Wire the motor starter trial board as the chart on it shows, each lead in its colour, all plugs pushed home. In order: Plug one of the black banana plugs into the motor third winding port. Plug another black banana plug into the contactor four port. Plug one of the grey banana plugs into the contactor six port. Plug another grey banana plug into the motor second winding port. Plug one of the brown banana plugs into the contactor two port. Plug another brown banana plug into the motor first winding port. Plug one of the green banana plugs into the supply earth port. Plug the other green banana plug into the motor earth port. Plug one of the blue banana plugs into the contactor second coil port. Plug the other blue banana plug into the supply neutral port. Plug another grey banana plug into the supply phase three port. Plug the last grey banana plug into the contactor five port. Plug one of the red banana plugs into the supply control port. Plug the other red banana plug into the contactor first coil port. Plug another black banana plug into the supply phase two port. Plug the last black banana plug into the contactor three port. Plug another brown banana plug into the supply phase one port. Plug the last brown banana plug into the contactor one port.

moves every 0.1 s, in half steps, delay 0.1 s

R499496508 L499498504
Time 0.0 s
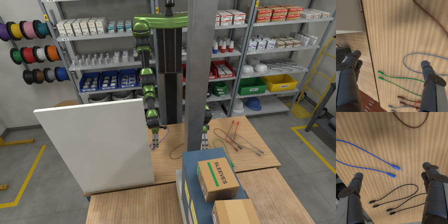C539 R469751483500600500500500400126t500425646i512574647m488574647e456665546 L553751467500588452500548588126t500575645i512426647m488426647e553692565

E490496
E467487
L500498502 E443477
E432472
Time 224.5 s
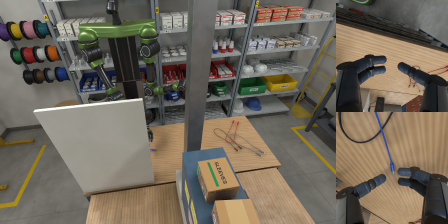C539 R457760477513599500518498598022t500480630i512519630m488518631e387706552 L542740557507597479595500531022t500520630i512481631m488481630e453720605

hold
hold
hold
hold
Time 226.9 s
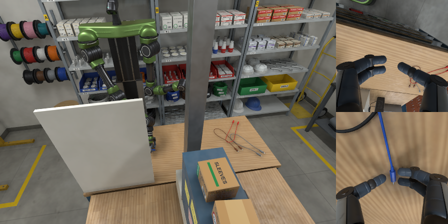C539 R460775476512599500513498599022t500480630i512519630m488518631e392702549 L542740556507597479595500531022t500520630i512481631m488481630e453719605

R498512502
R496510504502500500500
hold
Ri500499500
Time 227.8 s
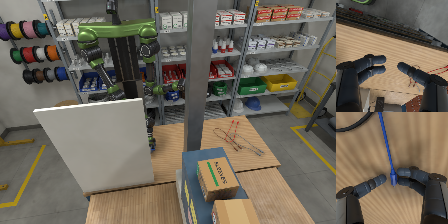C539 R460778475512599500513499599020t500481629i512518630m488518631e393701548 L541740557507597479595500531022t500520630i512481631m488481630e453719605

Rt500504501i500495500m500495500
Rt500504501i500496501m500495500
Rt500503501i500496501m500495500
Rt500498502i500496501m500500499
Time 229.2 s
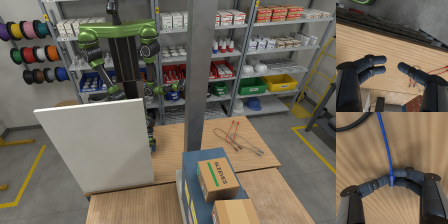C539 R461778475512599500513498599005t500488627i512510629m488510630e393701548 L542740556507597479595500531022t500520630i512481631m488481630e453720605

R494444500502506496500t500507496i500494497m500492496
R488428494506514492500t500505498i500495498m500494497
R478416484514530484500
R467412475521546476500
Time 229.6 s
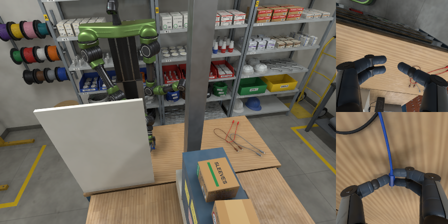C539 R460771475514599501516497599005t500488627i512510629m488510630e391703549 L542740556507597479595500531022t500520630i512481631m488481630e453720605

R457412465527562467500t500507496i500494497m500493496
R451412459533570463500t500508496i500493497m500492496
R447412455537574461500t500509494i500492496m500491495
R445408453539576459500
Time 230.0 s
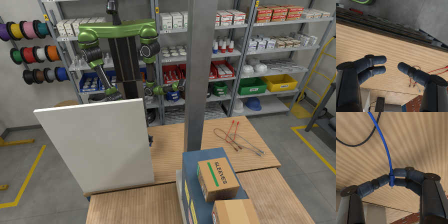C539 R454757470532594507544478587005t500488627i512510630m488510630e386704545 L542740556507597479595500531022t500520630i512481631m488481630e453719605

R441406453541578459500t500510495
R441404451541576461500t500509495
R443408449539570465500
R451418447535560469500
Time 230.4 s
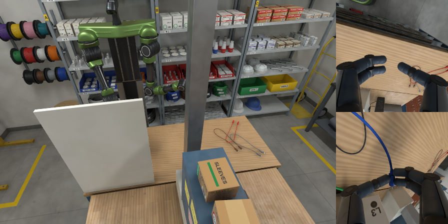C539 R446741462557582507567448553005t500488627i512510630m488510630e380703539 L542740556507597479595500531022t500520630i512481631m488481630e453719605

R465442443528544477500t500508496i500493496m500492496
R481466438520528486500t500506497i500495497m500493497
R495486436
R503500440504506498500
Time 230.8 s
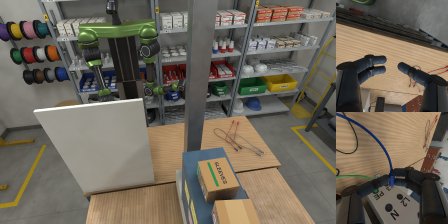C539 R440730452570571502569431522005t500488627i512510630m488510631e376698531 L541740556507597479595500531022t500520630i512481631m488481630e453719605

R503504452
R503504466t500507496i500494497m500492496
R502502482t500509495i500493496m500491495
Rt500506497i500495497m500493496
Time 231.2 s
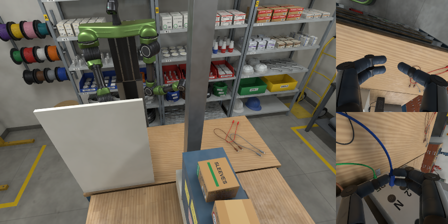C539 R440730444571571502569430518005t500488627i512510630m488510631e378692523 L542740556507597479595500531022t500520630i512481631m488481630e453719605

hold
hold
hold
hold
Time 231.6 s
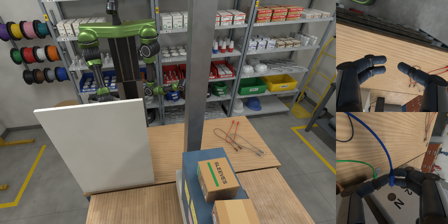C539 R441731442571571501569430518005t500488628i512510630m488510631e378691523 L541740556507597479595500531022t500520630i512481631m488481630e453719605

hold
hold
hold
R498498492498502498500
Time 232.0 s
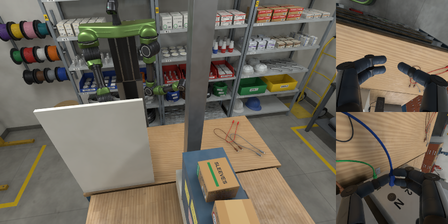C539 R441731442571571501569430519005t500488628i512510630m488510631e378691523 L541740556507597479595500531022t500520630i512481631m488481630e453719605

R500498480
R499498472498502498500
R501496470
R499498476
